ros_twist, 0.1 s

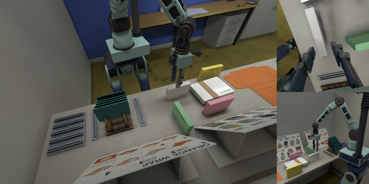R 417 183 158, 0 -1 -100, 100 -5 0, 46. Base. Camera 842 -151 638, -66 17 -73, 34 94 -8

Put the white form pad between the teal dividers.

twist: {linear: {x: -0.023, y: 0.112, z: -0.038}, angular: {x: 0.00, y: 0.00, z: 0.00}}
gripper: {position: 0.046}
cmd_vel: {linear: {x: 0.000, y: 0.000}, angular: {z: 0.00}}
